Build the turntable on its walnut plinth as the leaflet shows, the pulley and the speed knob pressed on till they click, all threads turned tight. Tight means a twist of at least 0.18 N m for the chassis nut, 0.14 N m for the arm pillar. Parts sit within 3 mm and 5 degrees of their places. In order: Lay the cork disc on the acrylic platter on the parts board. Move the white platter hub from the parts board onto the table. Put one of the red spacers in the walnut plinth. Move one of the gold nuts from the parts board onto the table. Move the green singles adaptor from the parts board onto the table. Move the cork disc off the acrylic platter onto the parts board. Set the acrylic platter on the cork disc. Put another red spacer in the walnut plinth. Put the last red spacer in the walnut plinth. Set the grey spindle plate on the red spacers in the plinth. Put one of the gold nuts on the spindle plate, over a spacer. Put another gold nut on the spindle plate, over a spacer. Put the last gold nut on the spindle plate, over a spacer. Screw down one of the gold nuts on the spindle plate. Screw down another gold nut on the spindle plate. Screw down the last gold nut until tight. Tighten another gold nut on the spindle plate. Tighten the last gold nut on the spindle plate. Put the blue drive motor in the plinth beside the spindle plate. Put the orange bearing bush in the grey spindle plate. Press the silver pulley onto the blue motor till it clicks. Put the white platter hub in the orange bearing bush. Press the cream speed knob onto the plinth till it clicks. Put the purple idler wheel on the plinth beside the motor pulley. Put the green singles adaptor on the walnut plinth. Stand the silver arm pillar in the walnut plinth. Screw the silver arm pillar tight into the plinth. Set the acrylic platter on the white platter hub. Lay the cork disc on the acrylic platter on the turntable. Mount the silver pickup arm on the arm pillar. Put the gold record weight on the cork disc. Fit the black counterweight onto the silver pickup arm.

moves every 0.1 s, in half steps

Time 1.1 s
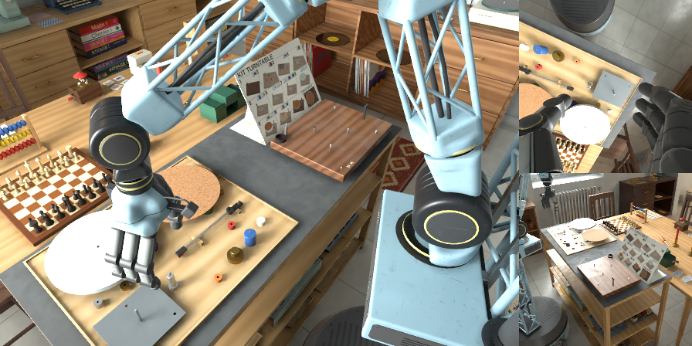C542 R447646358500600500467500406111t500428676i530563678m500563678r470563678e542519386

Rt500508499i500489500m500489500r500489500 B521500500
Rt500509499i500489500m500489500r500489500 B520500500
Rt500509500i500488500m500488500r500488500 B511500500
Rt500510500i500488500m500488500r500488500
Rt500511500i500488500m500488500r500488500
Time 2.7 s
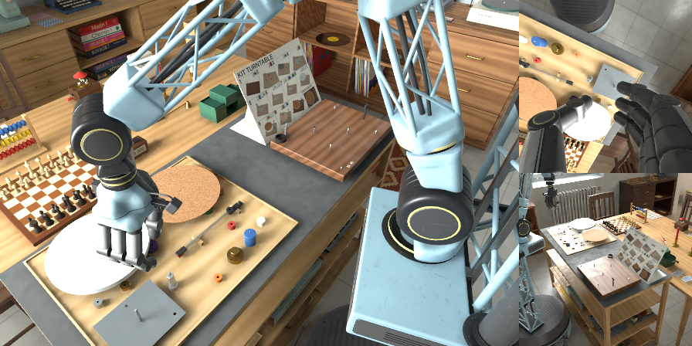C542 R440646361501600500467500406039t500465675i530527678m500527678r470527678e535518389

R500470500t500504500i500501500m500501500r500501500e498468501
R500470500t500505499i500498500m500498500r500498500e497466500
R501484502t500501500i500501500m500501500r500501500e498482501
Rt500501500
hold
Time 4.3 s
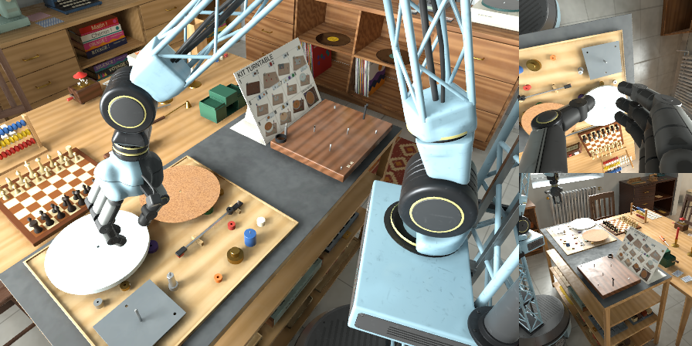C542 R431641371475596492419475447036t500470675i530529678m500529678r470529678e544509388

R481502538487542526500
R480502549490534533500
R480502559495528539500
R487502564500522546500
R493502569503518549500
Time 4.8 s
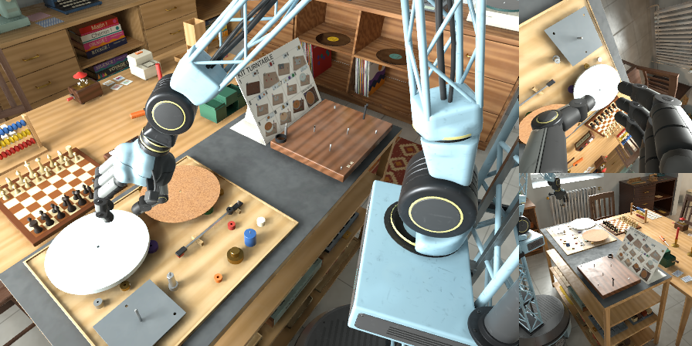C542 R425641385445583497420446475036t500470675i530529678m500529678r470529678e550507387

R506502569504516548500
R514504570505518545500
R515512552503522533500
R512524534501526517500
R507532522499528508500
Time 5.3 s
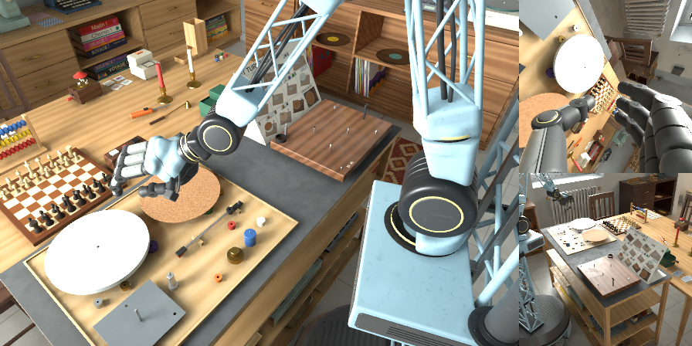C542 R427643400422562512437423487036t500470675i530529678m500529678r470529678e550507387

R506536521499532506500
R507542522498538504500
R506550523497542502500
R504554525497548502500
R505556526498550504500
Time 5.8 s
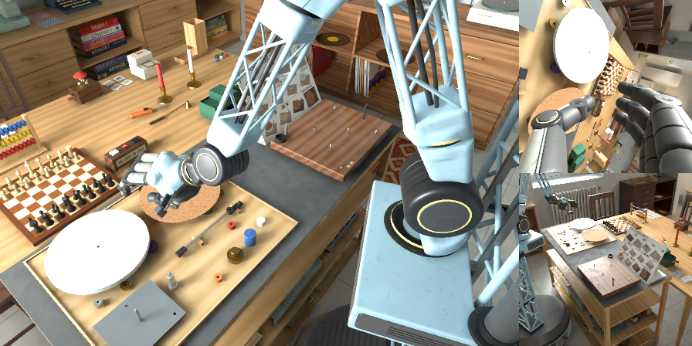C542 R429654407428559536441421512036t500470675i530529678m500529678r470529678e535512383

R504556525498552504500
R505558526497552502500
R505558526495550504500
R505558526495550504500
R504560528495552504500e421554493
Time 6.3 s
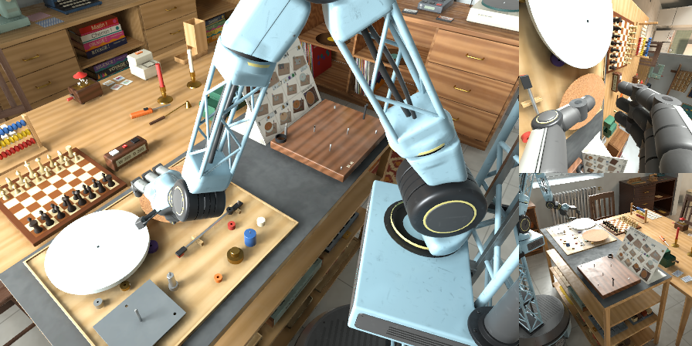C542 R431669415449559563456419540036t500470675i530529678m500529678r470529678e515523378

R501562527495552504500
R502564529497550502500
R504566528495550504500
R504574528495550504500
R502584529495546504500
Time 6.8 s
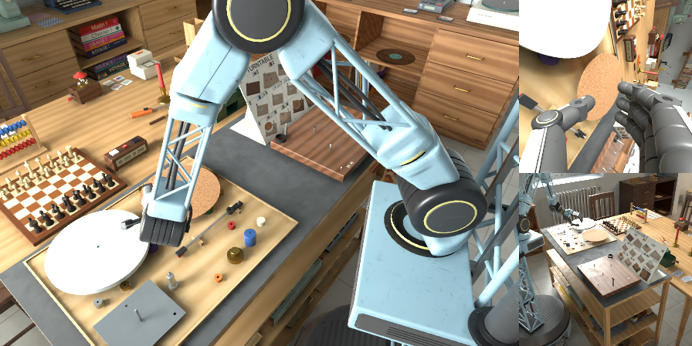C542 R432684423477560576480420557036t500470675i530529678m500529678r470529678e495540378

R500602523497534502500
R501602514498522501500
R501562504
R502518499
hold
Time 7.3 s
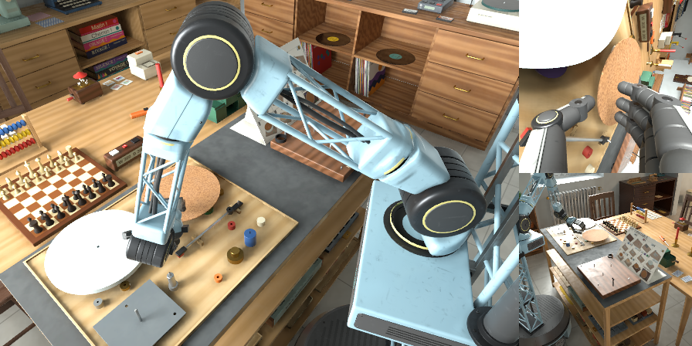C542 R433704427494561579495421561036t500470675i530529678m500529678r470529678e482556380

hold
R504516518497500500500
R510528535
R507524545
R501510540498500501500
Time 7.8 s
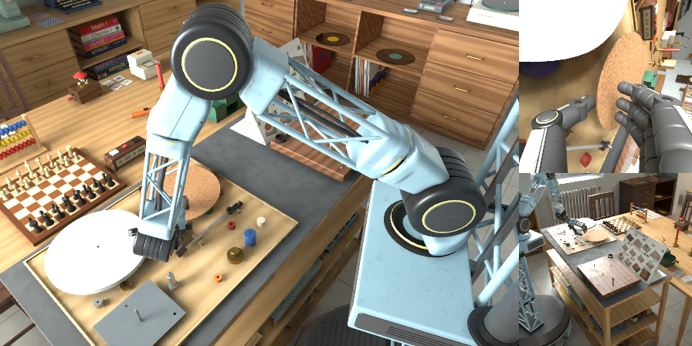C542 R434708431494562578495422562036t500470675i530529678m500529678r470529678e480558383

R500502523
hold
R500500500
hold
Ri500499500m500499500r500499500
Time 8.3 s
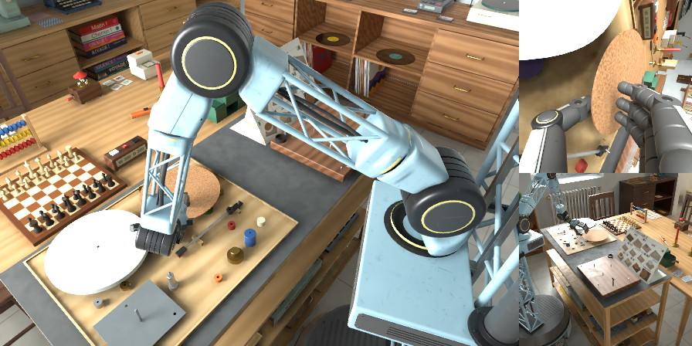C542 R434709435493563578495422562036t500470675i530529678m500529678r470529678e481558385

Rt500504500i500495500m500495500r500495500
hold
Ri500495500m500495500r500495500
Rt500504500i500495500m500495500r500495500
Rt500504500i500495500m500495500r500495500
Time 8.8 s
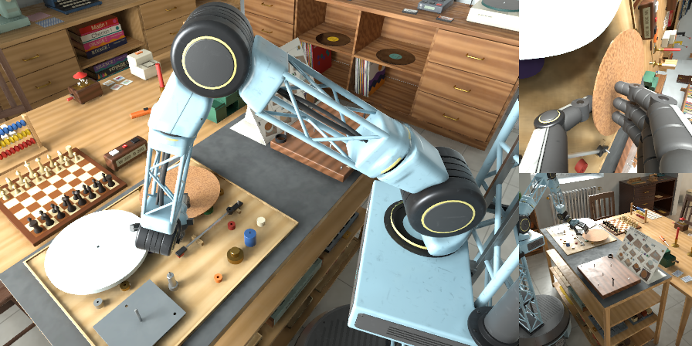C542 R434709435493563578495422562026t500473675i530523678m500523678r470523678e481558385

Ri500495500m500495500r500495500
Rt500504500i500495500m500495500r500495500
Rt500504500i500495500m500495500r500495500
Ri500495500m500495500r500495500
Rt500504500i500495500m500495500r500495500
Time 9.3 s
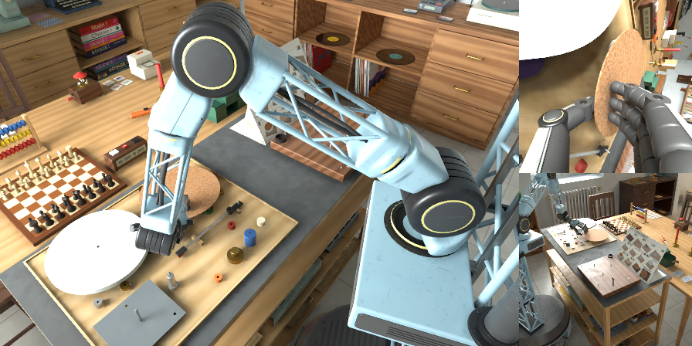C542 R434709435493563578495422562013t500479675i530515678m500515678r470515678e481558385

Rt500504500i500495500m500495500r500495500
Rt500499500i500495500m500495500r500495500
Rt500503499i500498499m500498499r500498499
Rt500512495i500495497m500495497r500495497
Rt500521491i500492496m500492496r500491496
Rt500522490i500490495m500490495r500490495
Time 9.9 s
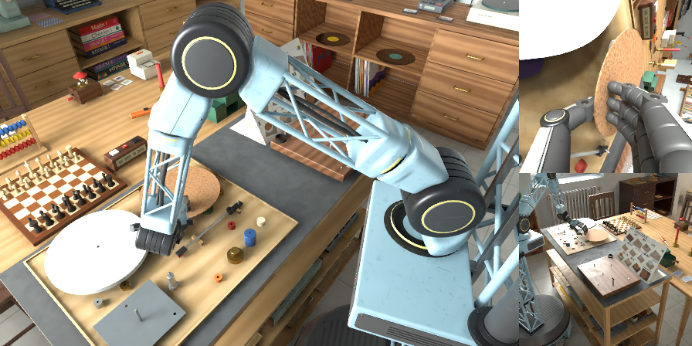C542 R434709436493562578495422562007t500482675i530512678m500512678r470512678e481558385

Rt500520491m500489495r500489495
Rt500518492i500489495m500488495r500488495
hold
hold
R502490483508500501500
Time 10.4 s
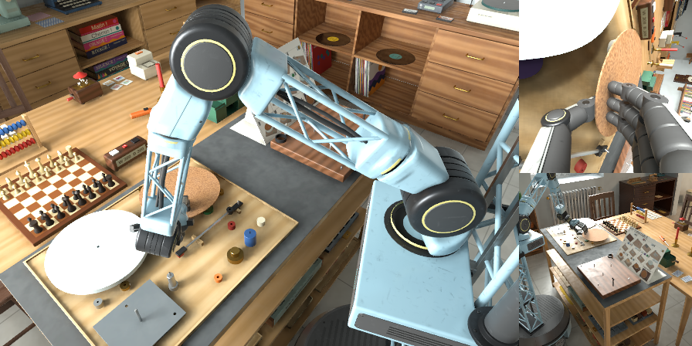C542 R434708436493561579495421561005t500484674i530512677m500512677r470512678e480558384

R502476468521500501500
R502470460527500502500
R504468469530500502500
R504470476532500502500
R501468476532500502500
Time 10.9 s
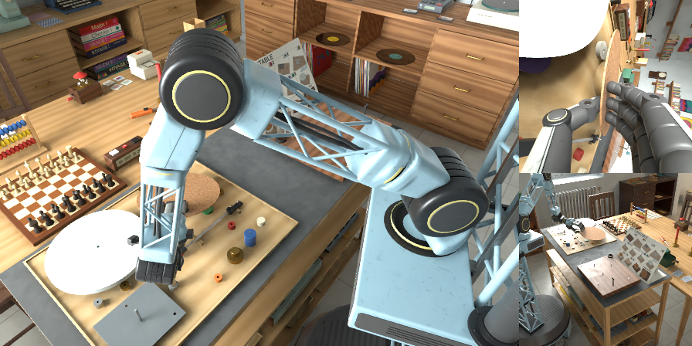C542 R435701428492540591497408540000t500487673i530509676m500509677r470509677e477564369

R501468479532500502500t500514494i500490497m500490496r500490496
R503468485532502502500
R502468486534502504500
R501470489531500504500
R501478494521500501500i500489496m500489496r500489496
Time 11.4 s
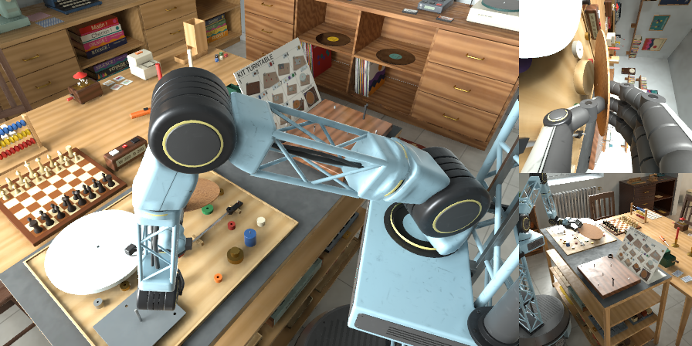C542 R435692424492513599499401513000t500489672i530509677m500509677r470509677e474572356

hold
R500498500
hold
hold
hold
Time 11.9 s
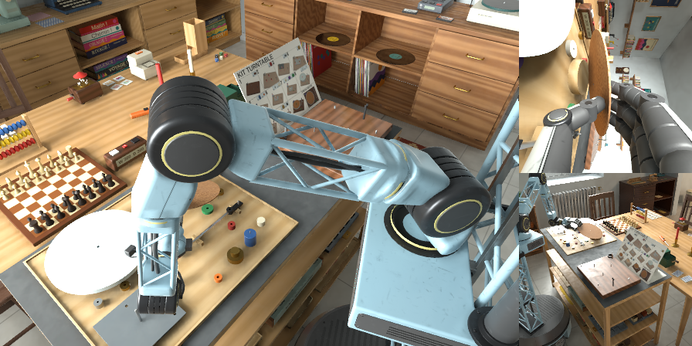C542 R435691424492509599499400509000t500488672i530508678m500508677r470508677e473573355

R483470488
R465442472
R442450452
R426478438
R417492430
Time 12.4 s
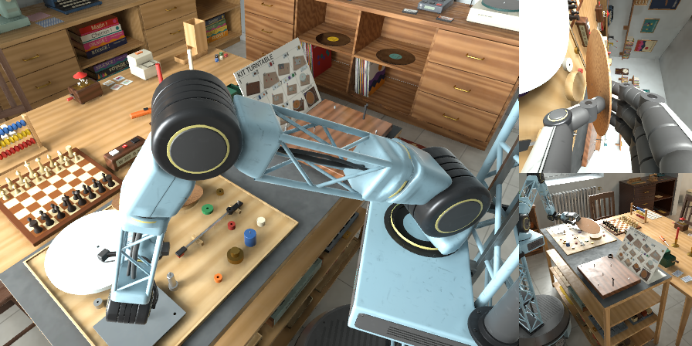C542 R421682413492509599499400509000t500488672i530508678m500508677r470508677e476570352

R419490426t500512495i500489494m500489494
R424492423
R424492420
R427492420501496502500
R429492416501496502500
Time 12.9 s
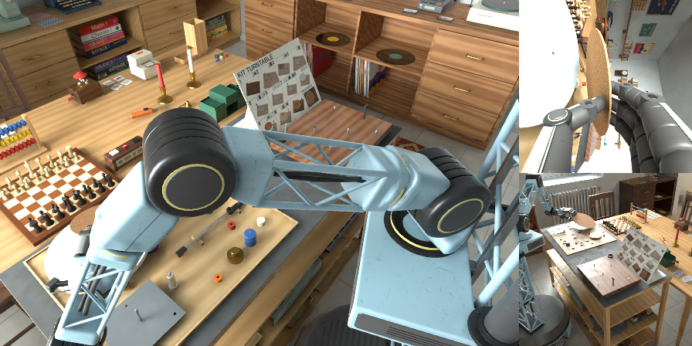C542 R401680392492509599499400509000t500488673i530508677m500508677r470509678e473579344

R432492414
R435496414e495552458
R446506425t500511496r500488494e497556457
R459524438500498500500
R478546462492498499500
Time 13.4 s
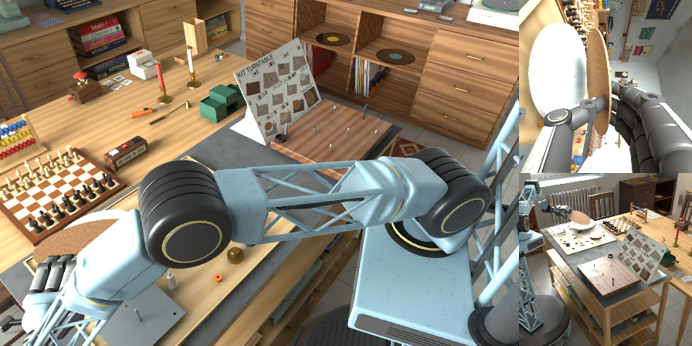C542 R387682371492510599499401510000t500488673i530508677m500508677r470508677e471594334

R492562481483498498500
R503562490473498498500
R503558490465498497500
R501552492459498497500
R502552496459500497500
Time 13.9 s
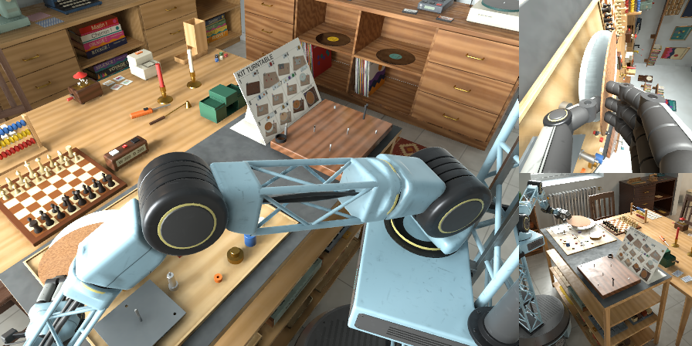C542 R387699368492537592496407537000t500486674i530508677m500508677r470508677e469595340

R500552500462500497500
R498546501465500497500t500515494m500491496r500490496
R501528502478500497500t500517493i500491496r500491496
hold
hold
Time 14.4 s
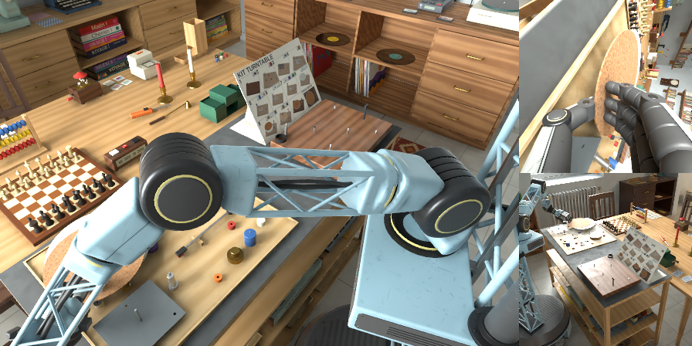C542 R387707368492553585495415553002t500482676i530508677m500508676r470508677e468592348

R500502500t500520491i500491496m500492497
Rt500515493i500493497m500494497r500493497
Rt500505498i500498499m500498499r500498499
Rt500499500i500501500m500501500r500501500
hold
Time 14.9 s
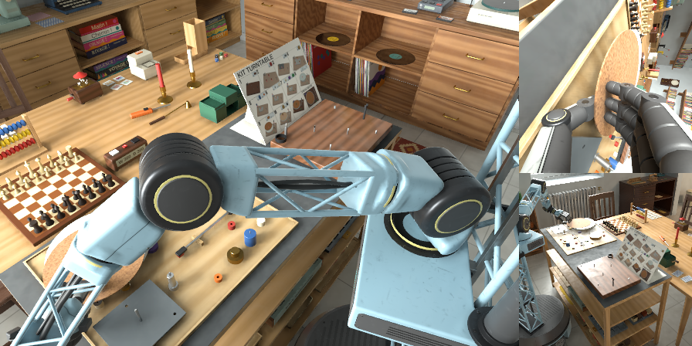C542 R387707368493553584495415553005t500480676i530509677m500509676r470509677e468592348

R500500503496500501500t500499500i500501500m500501500r500501500
Ri500501500m500501500r500501500
Rt500498499i500503500m500503500r500503500
R500498500t500495499i500510500m500510500r500510500
Rt500494499i500511501m500511501r500512501
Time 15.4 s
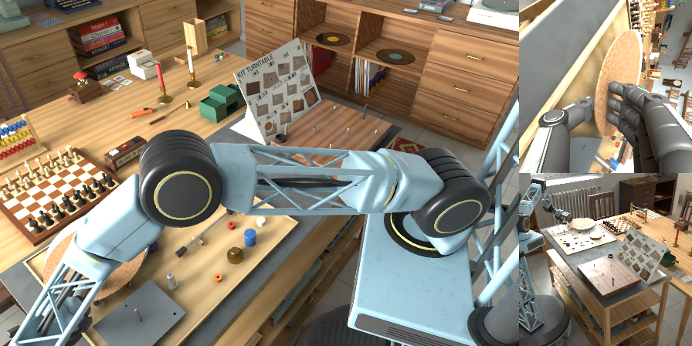C542 R387707368492555583495416554015t500477676i530515677m500515676r470515677e468591349

Rt500497500i500508501r500509501
R502500496t500501500i500503501m500503501r500503501
R501498476492500499500
R504492453486500498500
R505474442489500499500
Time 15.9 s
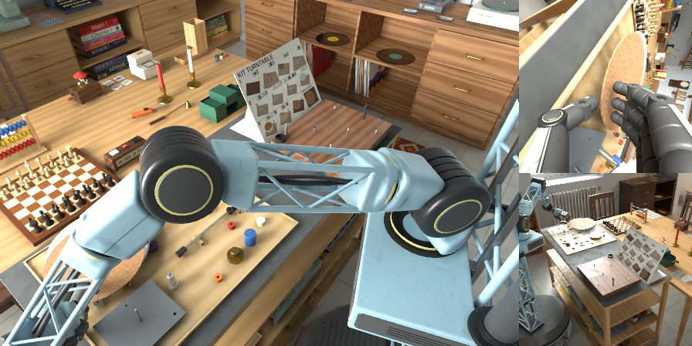C542 R387706361493560580495420559020t500477676i530520678m500520678r470521678e468589349

R507456444
R505428461e521456481
R501408482e525442493
R501396494
R502404499
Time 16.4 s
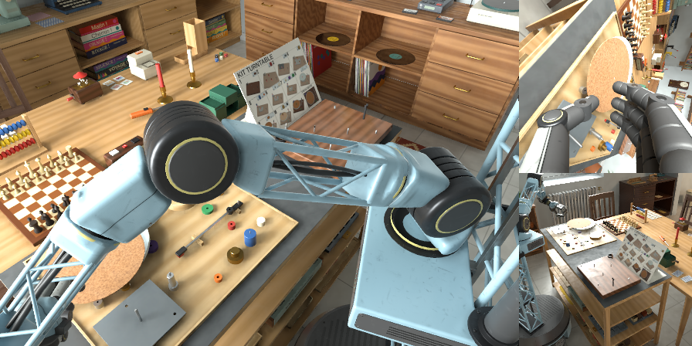C542 R388684354492561579494421560020t500477676i530520678m500520678r470521678e473577347

R500438500
hold
R498500501
hold
Ri500501501m500501501r500501500
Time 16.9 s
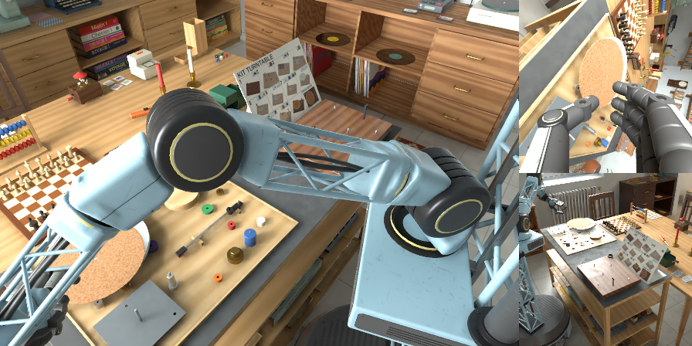C542 R388679354493561579494420560020t500477676i530520678m500520678r470521678e475573348

Rt500490504i500514504m500510504r500514504
Rt500470508i500547505m500532507r500547505
Rt500445504i500578494m500552503r500578494
Rt500441497i500583477m500553497r500583478
Rt500456493i500558475m500540493r500558475
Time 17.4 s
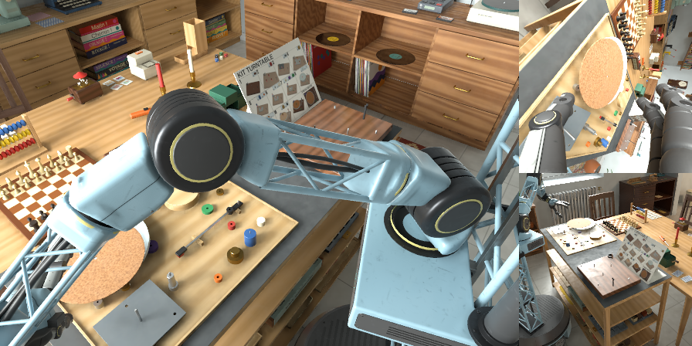C542 R388679354493561579494420560129t500423681i530605671m500576682r470606671e475573348

Rt500477494
Rt500490496i500512491r500510492
Rr500504496
R501500502502498499500t500500499m500499500
R504500505509482495500t500504499m500495500
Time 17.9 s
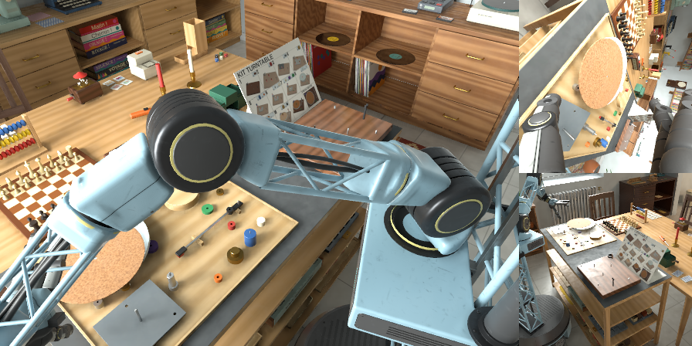C542 R388679354492560580493420559152t500409677i530625657m500589678r470621660e475573348

R506502511518466491500t500507499m500491500
R507500512522458486500t500509499m500490500
R508502514523456484500t500510499m500490499
R507500515522458486500t500509500m500490500
R508500514520458484500t500508500m500490500
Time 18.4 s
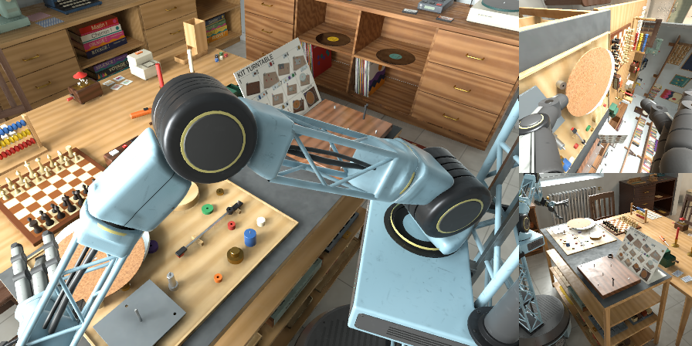C542 R389679358467546582463413534126t500423676i530625657m500572678r470620661e479566346

R507500515521458481500t500507500m500489500
R507502515521458481500t500506500m500489500
R507502515521460481500t500507500m500489500
R508500517522460480500t500508500m500489500
R509500518522460480500t500508500m500489500
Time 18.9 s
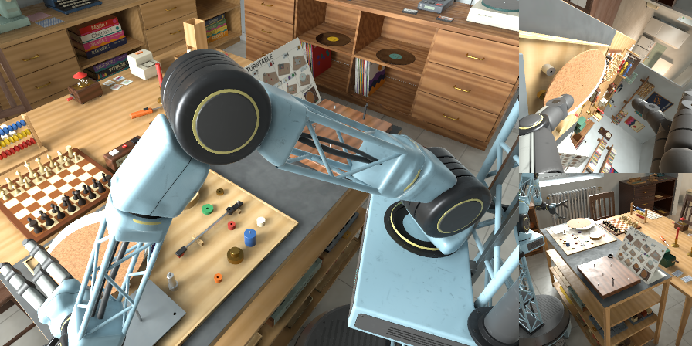C542 R390680362445538574441420498099t500433676i530625657m500556678r470620661e484559347

R508500517521460478500t500509500m500488499
R506500518521460478500t500509500m500488494
R506500521521460478500t500509500m500488489
R506498521521462478500t500509499m500491488
R506498521521462478500t500509500m500496493
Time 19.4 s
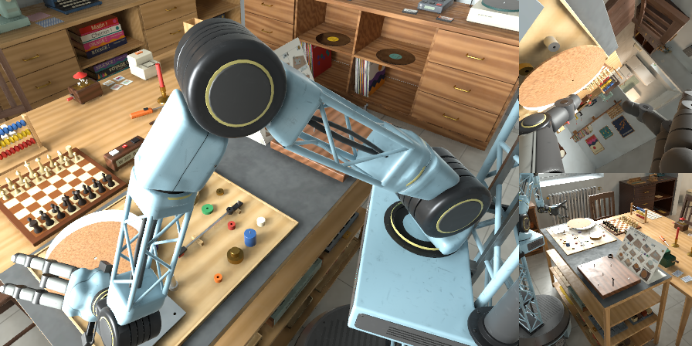C542 R391679366428538558434437459069t500445676i530625657m500537666r470620661e488552350

R506498521521462478500t500509498m500497494
R506500523523462477500t500510493
R505498522523462477500t500511488m500499497
R505498522523462477500t500510486m500501500
R505498522524462479500t500508497i500499501m500494498r500503497
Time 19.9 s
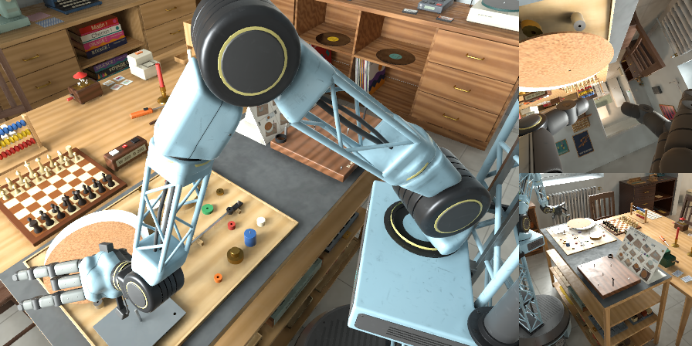C542 R393679372419543540444464426051t500461664i530625657m500535662r470620661e493544356

R506498523524462479500t500498502i500500499m500500499r500505496
R506498523522462480500t500499498m500501500
R505498526522462480500t500500494r500503497
R505498526524462479500i500503497r500504496
R505498529524462479500i500503497
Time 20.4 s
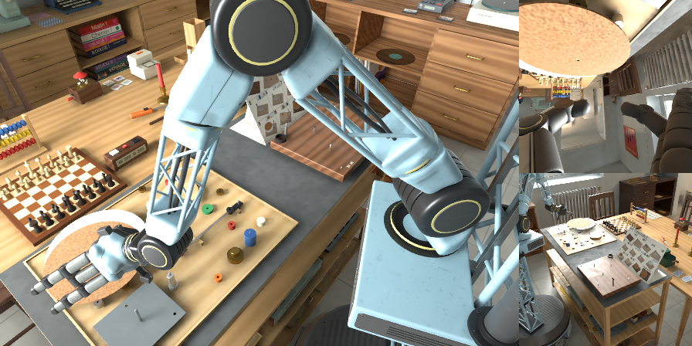C542 R394679378418552522470492405049t500463659i530620661m500535662r470620661e497538364

R506496531523462477500i500503497
R507496538523464474500
R508496549518470468500i500503497
R510496561510478461500i500506495
R510496571501490456500
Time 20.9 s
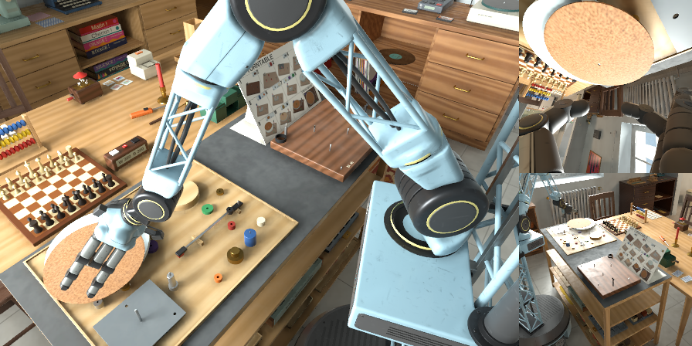C542 R396679388428569511496512401050t500462659i530619662m500535662r470621660e504532374

R511494575494504454500i500507493
R511496575491510453500i500503497
R511496575491512453500i500502498
R514502586494500457500e483518544
R515512590498484461500i500504496
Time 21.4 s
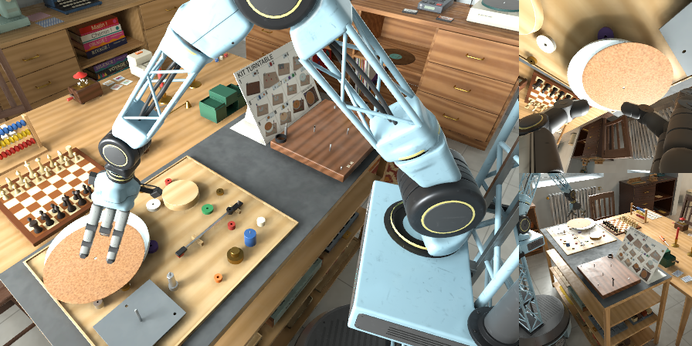C542 R401679408461592509498508400050t500462659i530622659m500535662r470621660e504531384

R516524594501472469500r500505496
R517530596500466474500
R519532595500462477500i500503497r500503497
R519534602501458476500i500503497e479546583
R520544604501458476500e474556577
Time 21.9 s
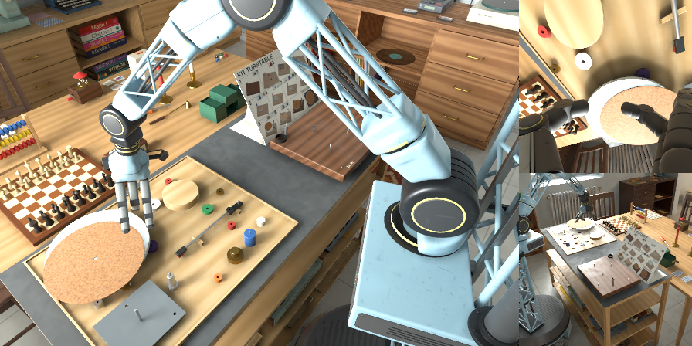C542 R406687434484599501532506406050t500462659i530621660m500535662r470625657e499541407

R519556602501458476500e470566575
R517562586501466482500i500503497
R511562553501480489500
R506560523501490494500
R503558513502492496500i500503497
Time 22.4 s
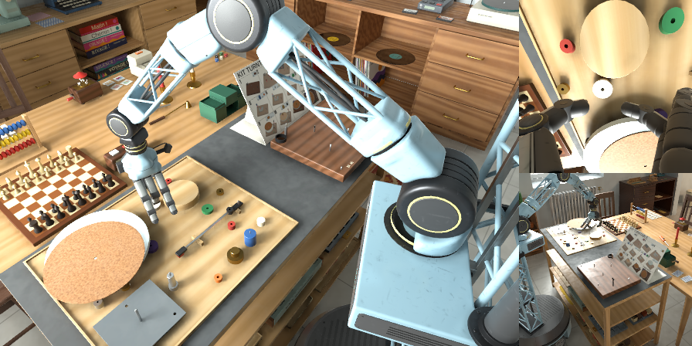C542 R410702452499600499557500417050t500462659i530620661m500535662r470625657e492557422

R503548513
R501524507i500503497
Ri500503497
Ri500503497
Ri500503497
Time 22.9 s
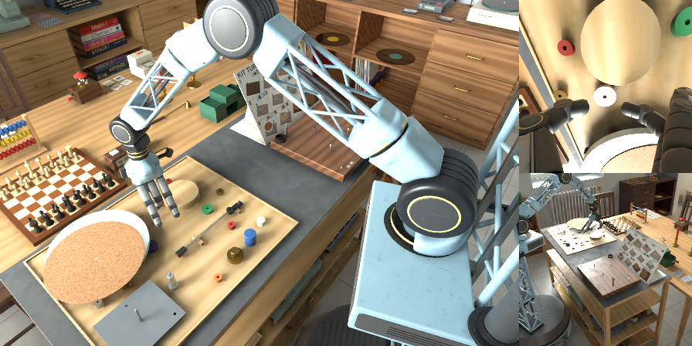C542 R411709454500600500558500419050t500462659i530617663m500535662r470625657e490561424

R500514500i500504497
R500540500
R500550500
R498530501i500505496
Ri500505496
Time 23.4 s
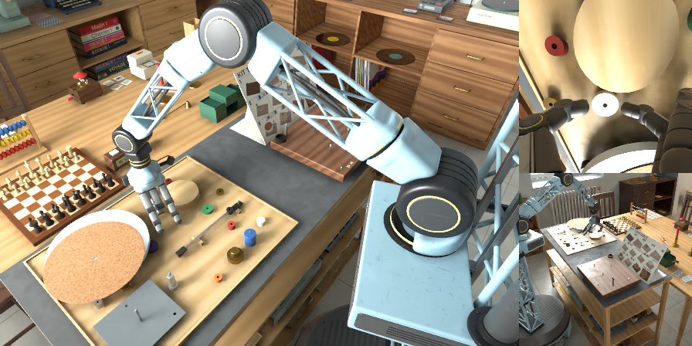C542 R410716454500600500558500419050t500462659i530621660m500535662r470625657e487566425

Ri500504496
hold
Rt500503499m500497498
Rt500505499m500495498
hold
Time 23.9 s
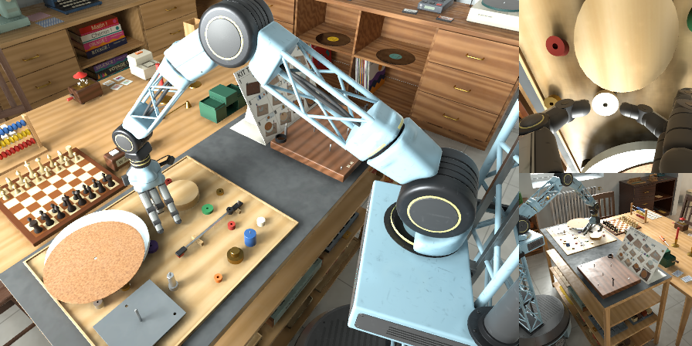C542 R410716454500600500558500419044t500465658i530621661m500532660r470625657e487566425

Rm500495500
Rm500495500
Rt500503500m500495500
Rt500506500m500495500
Rm500495500
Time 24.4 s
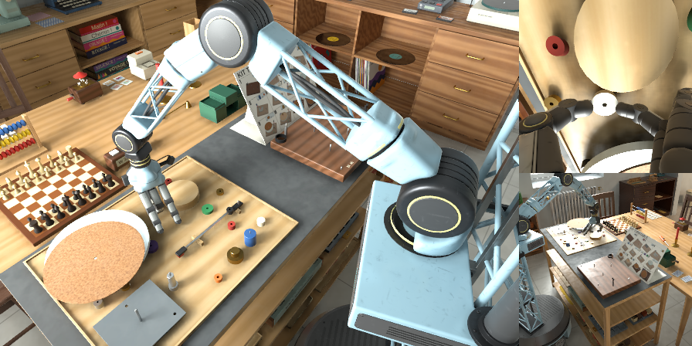C542 R410716454500600500558500419034t500469658i530620661m500526660r470625657e487566425

Rt500501499m500498499
R502500499t500504497i500501499m500490495r500495504
Rt500508495i500498502m500484492r500493506
Rt500511495i500494505m500482491r500493506
Rt500512495i500493505m500482491r500492506
Ri500492506r500492506
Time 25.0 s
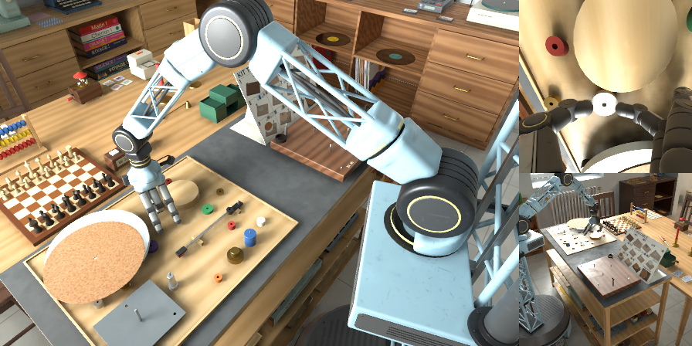C542 R410716454500600500558500419034t500469658i530615665m500526660r470617663e487565425

Ri500494504r500492506
Ri500494504r500492505
Rr500492505
Ri500496502r500492505
R500496500i500497502r500492505
